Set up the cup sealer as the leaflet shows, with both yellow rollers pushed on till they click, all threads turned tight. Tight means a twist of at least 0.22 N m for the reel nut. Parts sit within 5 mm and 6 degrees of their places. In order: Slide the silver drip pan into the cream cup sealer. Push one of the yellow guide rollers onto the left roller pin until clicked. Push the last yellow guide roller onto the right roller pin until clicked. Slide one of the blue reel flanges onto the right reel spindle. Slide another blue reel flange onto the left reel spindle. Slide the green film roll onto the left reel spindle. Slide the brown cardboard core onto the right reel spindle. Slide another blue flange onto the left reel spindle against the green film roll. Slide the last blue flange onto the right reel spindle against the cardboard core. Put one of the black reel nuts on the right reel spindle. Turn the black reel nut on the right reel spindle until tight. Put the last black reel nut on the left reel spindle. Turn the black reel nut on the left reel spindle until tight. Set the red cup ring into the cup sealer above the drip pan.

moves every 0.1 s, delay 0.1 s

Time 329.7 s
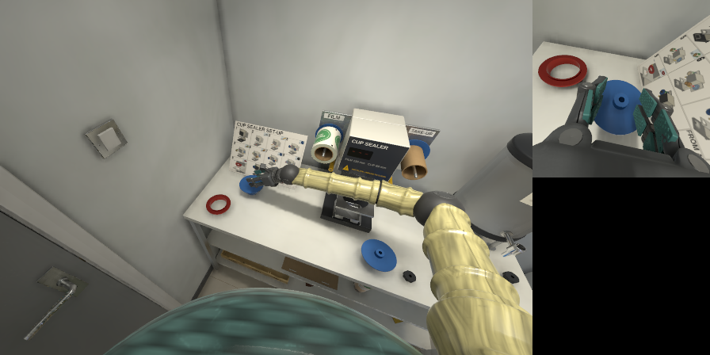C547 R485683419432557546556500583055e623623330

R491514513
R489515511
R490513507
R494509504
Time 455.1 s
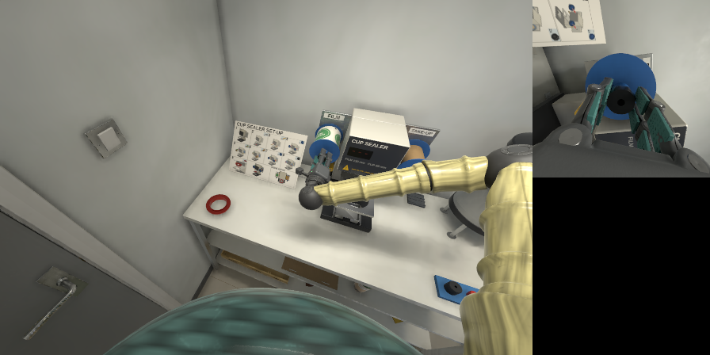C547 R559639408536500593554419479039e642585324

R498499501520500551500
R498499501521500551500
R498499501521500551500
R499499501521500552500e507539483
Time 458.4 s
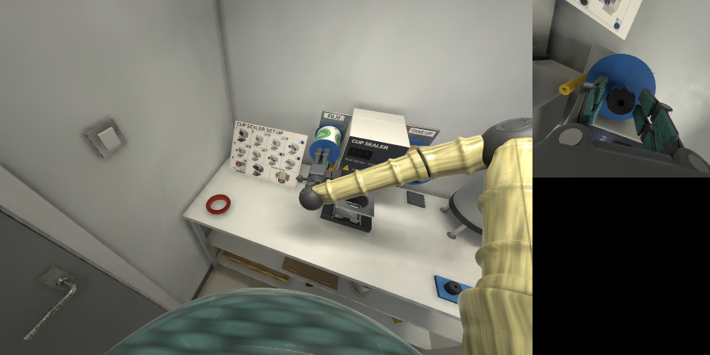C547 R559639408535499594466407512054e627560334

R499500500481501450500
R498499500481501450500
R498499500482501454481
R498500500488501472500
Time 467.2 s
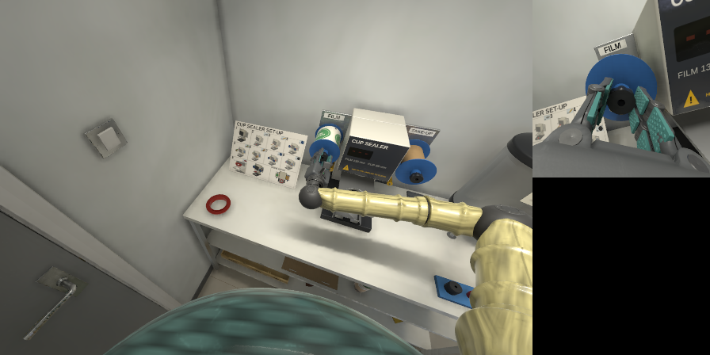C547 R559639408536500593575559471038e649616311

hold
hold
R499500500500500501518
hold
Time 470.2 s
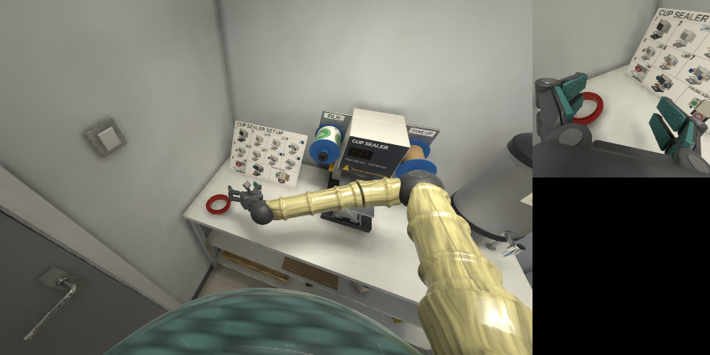C547 R466676393455542579589516542106e606612343

R450526502496484490500
R452526503497485489500
R460526503498486489500
R469522503498488491500
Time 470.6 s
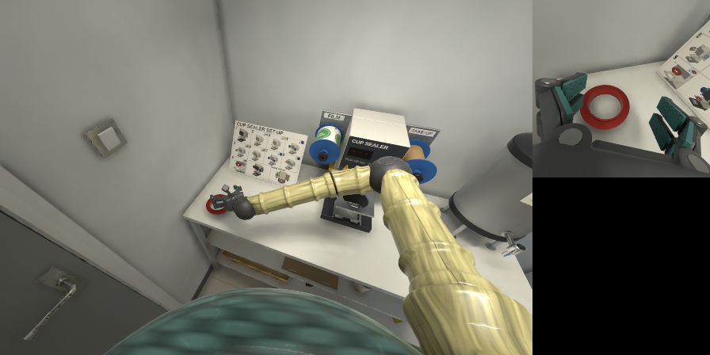C547 R446688394447553566579504561106e586606351

R481516503499491494500
R491510503500494497500
R497506501500497498500
R499503500
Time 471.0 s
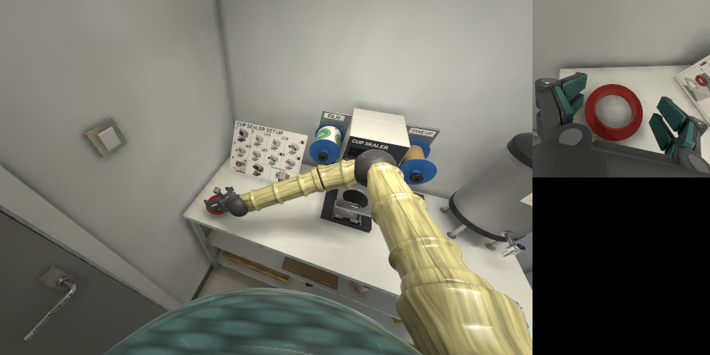C547 R441693395444557560573500568106e579604353

hold
hold
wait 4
R501500500
hold
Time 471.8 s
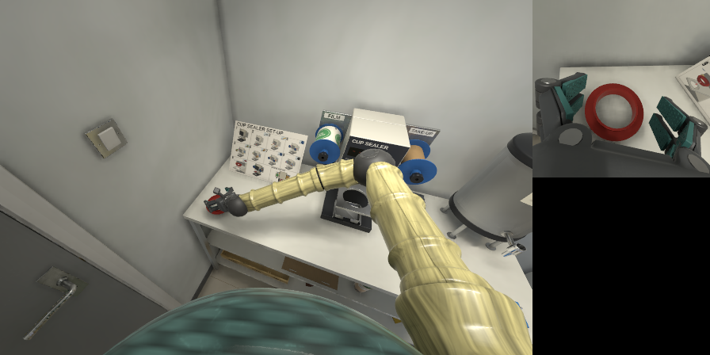C547 R441693395444557560573500568106e579604353

hold
hold
R497506503
R495513507
R493518509
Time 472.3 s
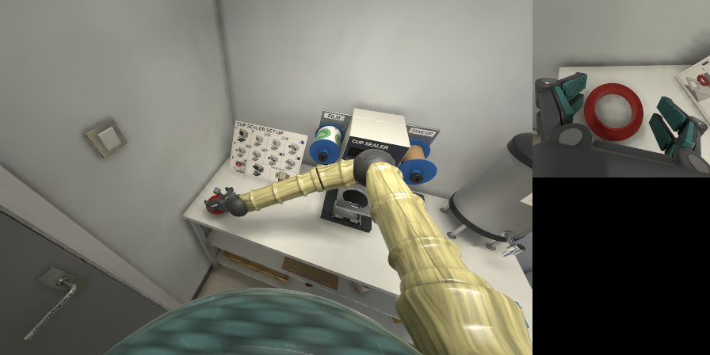C547 R440695396444557560573500568106e577606353

R492517509
R493513507499500500500
R496509505
R498504502
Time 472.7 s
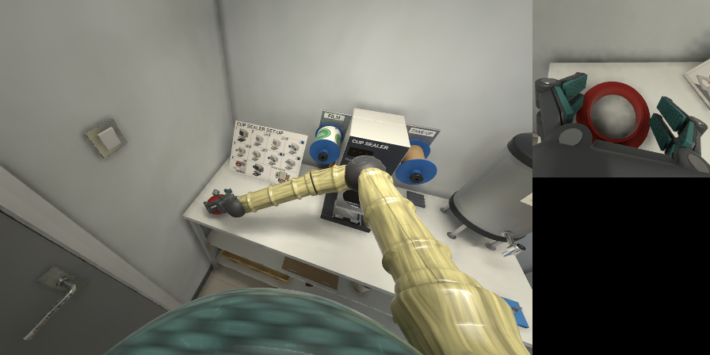C547 R437702400444558560573500568106e574610353

hold
hold
R499500500500500500460
R500500500500500500460
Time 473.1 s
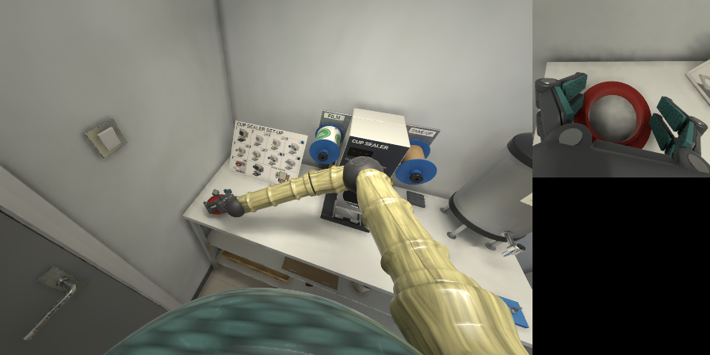C547 R437703400444558560573500568106e573610353

R500500500500500500460
R500500500500500500460
R500499500500500500490
R500499500500500500490
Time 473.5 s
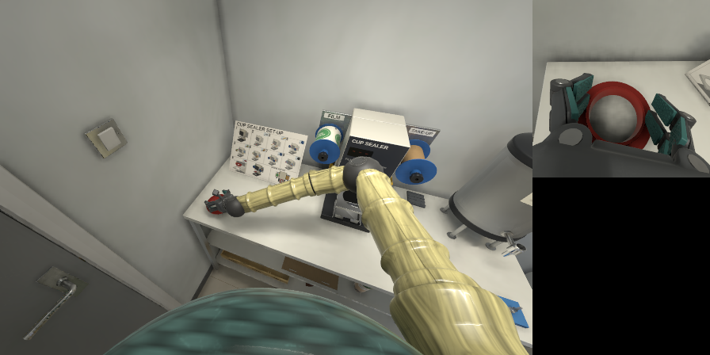C547 R437703400444558560573500568092e573610353

R500500500500500500490
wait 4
R503491499500501500500
R509481498500502500500
R524474495500504500500
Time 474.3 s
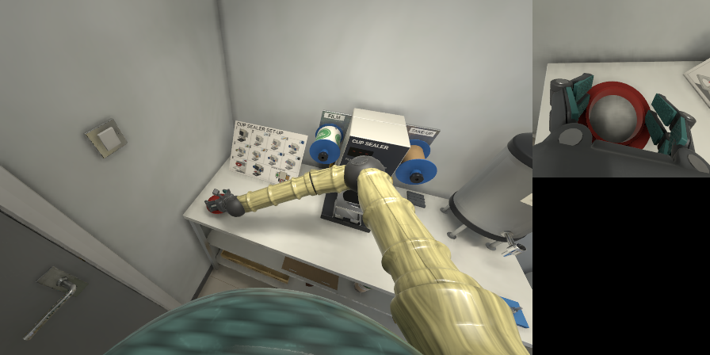C547 R439699400445558560574500567092e575608353

R540471492500505500500e538478497
R550471490500505501500e545475494
R552472489500504501500e549477490
R553473489500504500500
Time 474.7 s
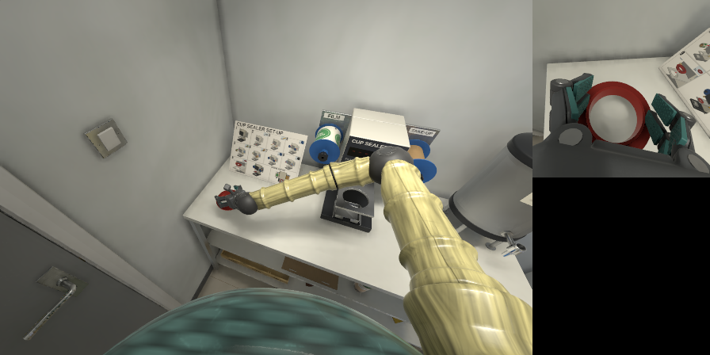C547 R459687395449557564579501562092e594598350

R554474489500504500500
R554474488501504500500
R554475488501504500500
R555475488500504500500
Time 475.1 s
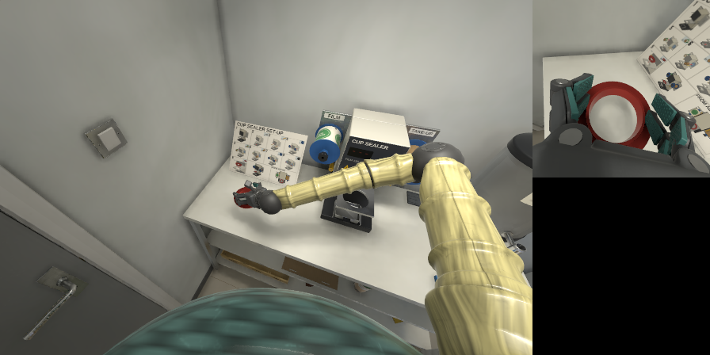C547 R482675390453557568582501557092e617589342

R555476488500505499500
R555477488500505499500
R555479489500505500500
R556480489500505500500
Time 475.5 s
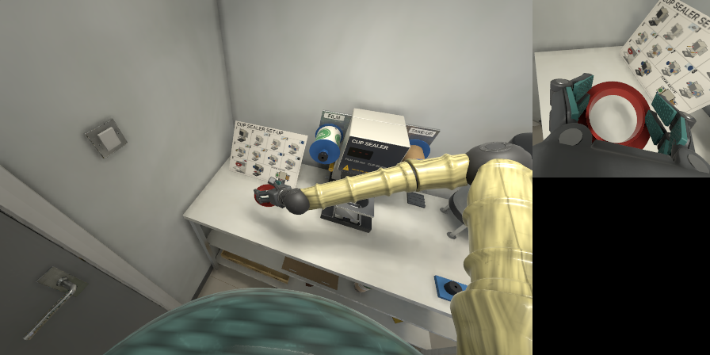C547 R510664384459557571587500550092e638581328

R556481489500506499500
R557482489500506499500
R557484490500506500500
R558486491500507500500
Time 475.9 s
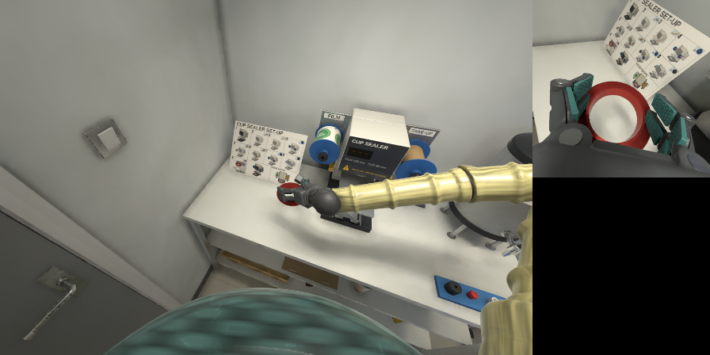C547 R532657380465557574590500543092e658574308

R559488492500508500500
R560490493500508499500
R560493494500508499500
R560496496500509500500
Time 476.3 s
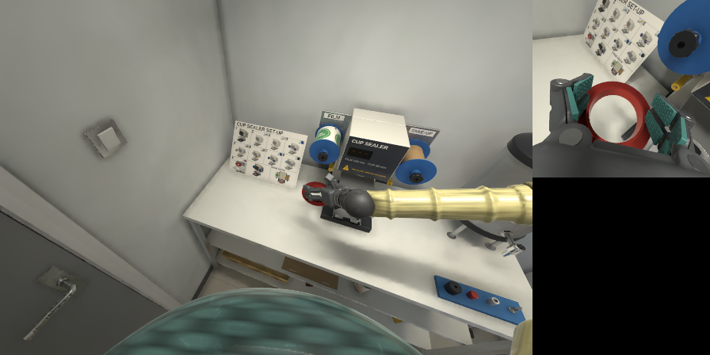C547 R558653377474557578595499532092e672572284

R560500498500509500500
R560504502500510500500
R558507504500510500500
R548507507500509500500
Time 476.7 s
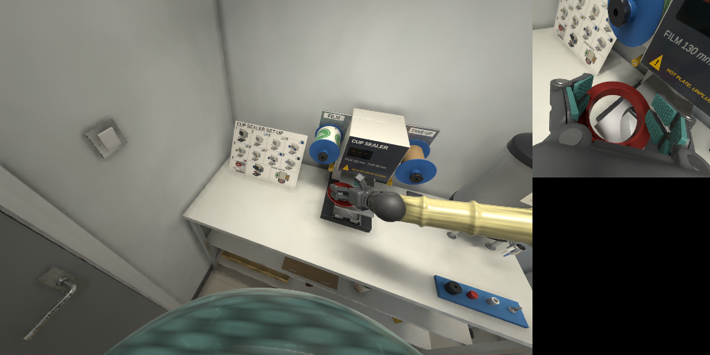C547 R585655377485557581598500518092e680574262

R536508509500508500500
R522507509500507500500
R511504508500505500500
R504500505
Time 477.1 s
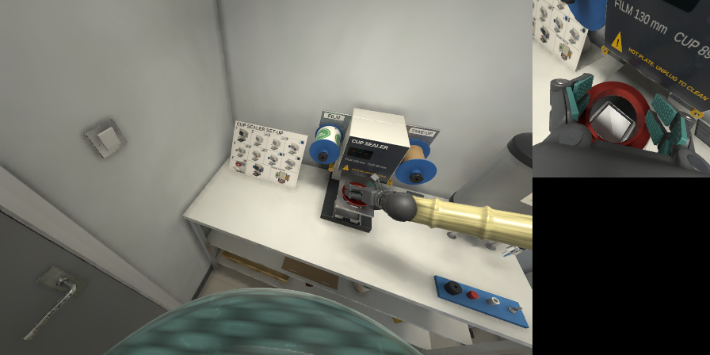C547 R596658382493557582600501508092e681576259

R501499502
hold
hold
hold
hold
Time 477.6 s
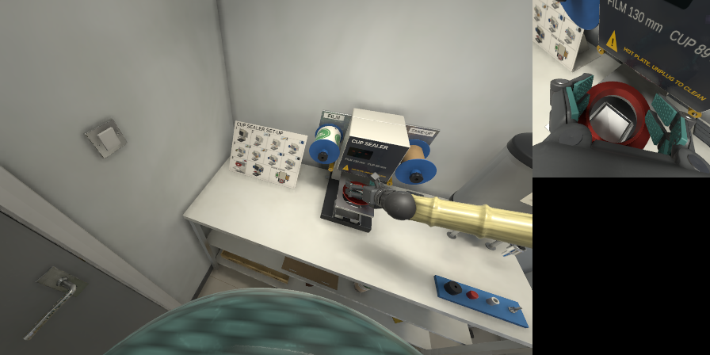C547 R597658382493557582600501508092e681576260

hold
R498499499
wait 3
R499500500
R498502499500500499500
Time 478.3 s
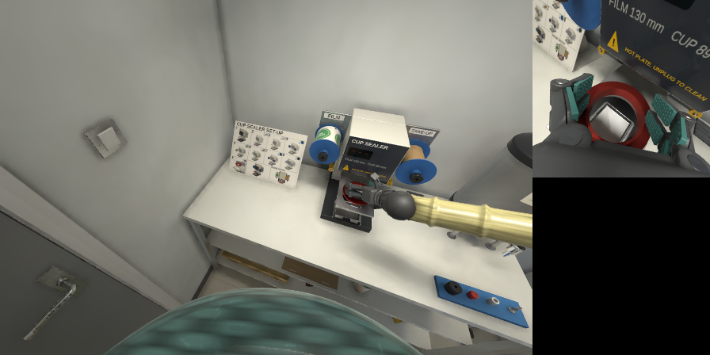C547 R596658382493557582600501508092e681576260

R497504497499500499500
R497504497
R498504498
R499505499
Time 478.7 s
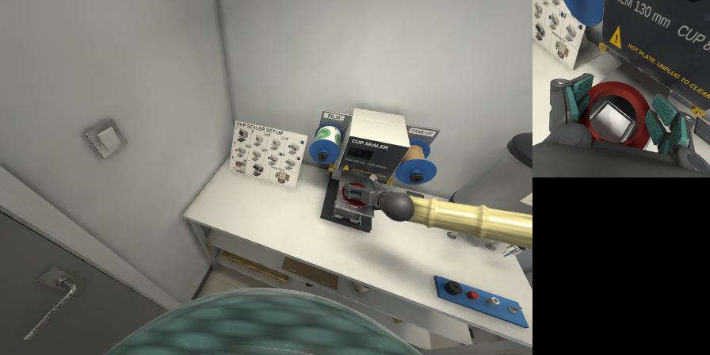C547 R595660381493558581600500508092e681576261

R500505500
R500505500
R499505500
R499505500
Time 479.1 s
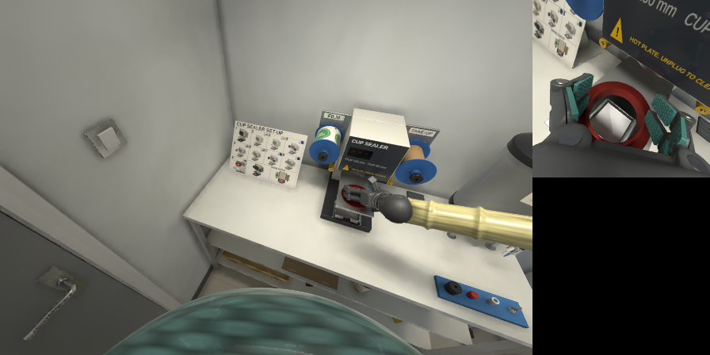C547 R596662381493558581600500508092e680577262

R499505500
R499505499
R499503499
R499499500
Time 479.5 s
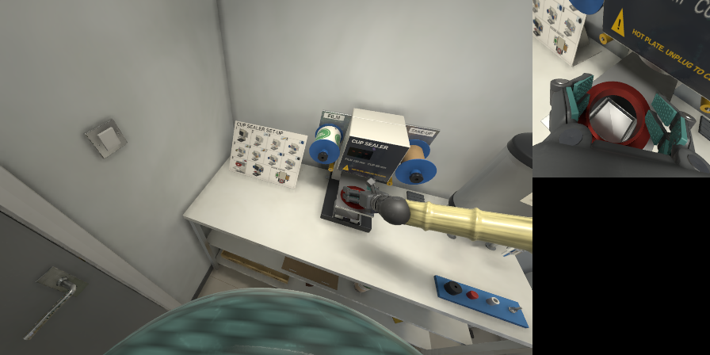C547 R596664381493558581600500508092e680577263

R499499500
hold
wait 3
R499500500500500500511
hold
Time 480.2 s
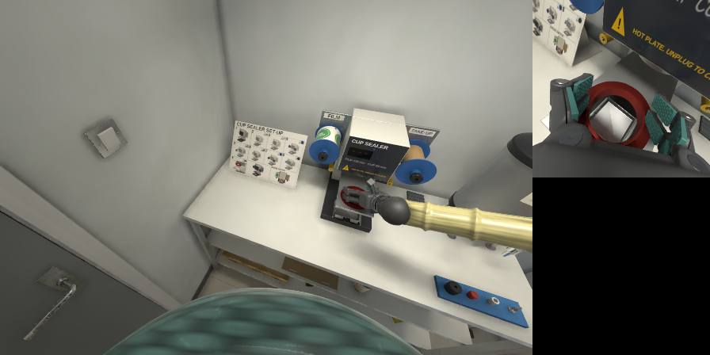C547 R596664381493558581600500508094e680577263

R499499500
hold
hold
hold
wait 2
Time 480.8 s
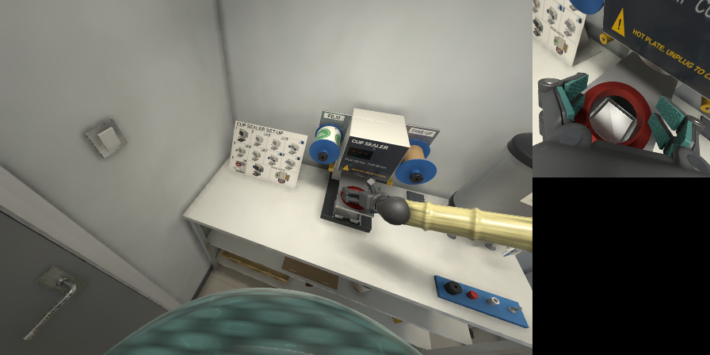C547 R596664381493558581600500508103e680577263

R498493495
R495487490
R491487480499497499500
R486489470499492498508
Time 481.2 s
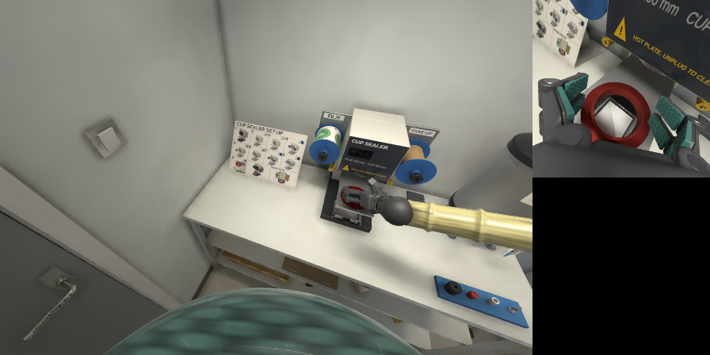C547 R594660376492558581599499510103e681576259

R483491462499488498500
R482493460499486499500
R484496463500486500500
R488498469501488501500
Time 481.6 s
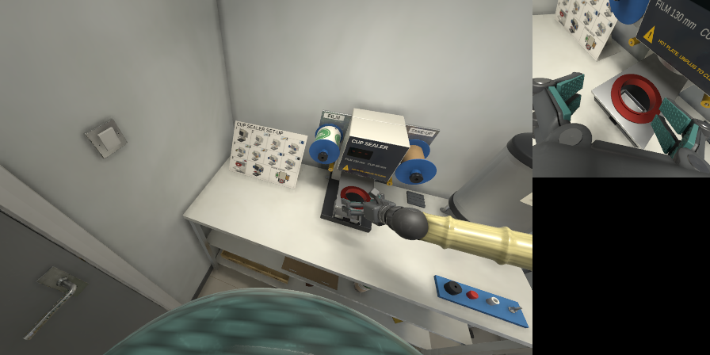C547 R586657360478559577596498529111e684579243

R492498479501492502500
R495499488500495502500
R498500495
R499500498
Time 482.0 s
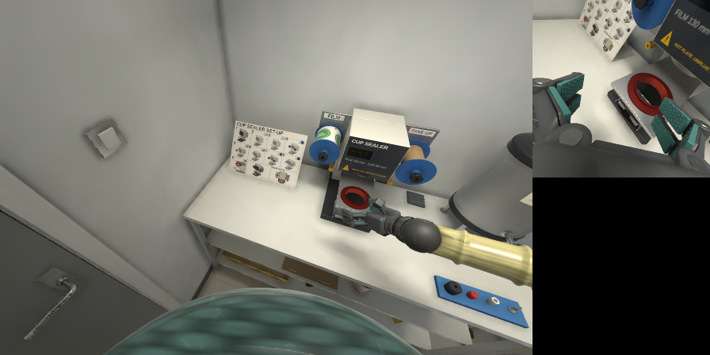C547 R584657353470558576593499537111e685581234

hold
hold
hold
hold
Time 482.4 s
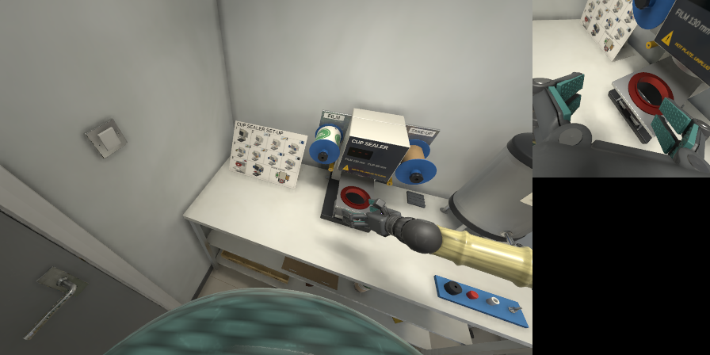C547 R584657353470558576593500537111e685581233

hold
R500500500
hold
hold
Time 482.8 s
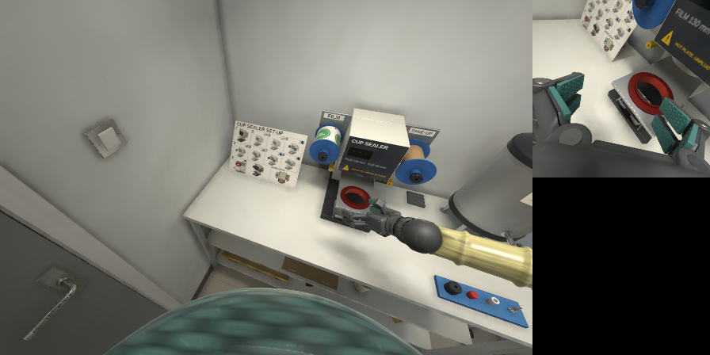C547 R584657353470558576593500537111e685581233

hold
hold
hold
hold
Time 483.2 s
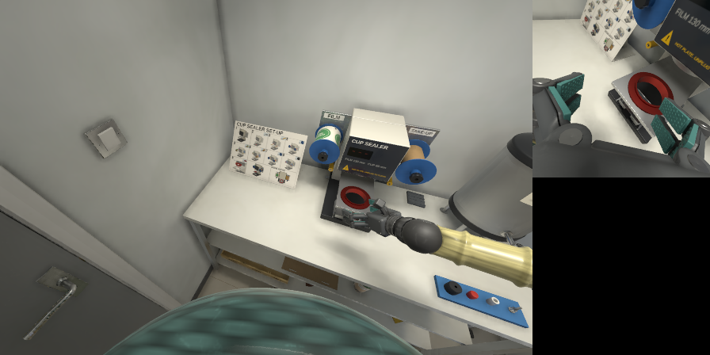C547 R584657353470558576593500537111e685581233

done
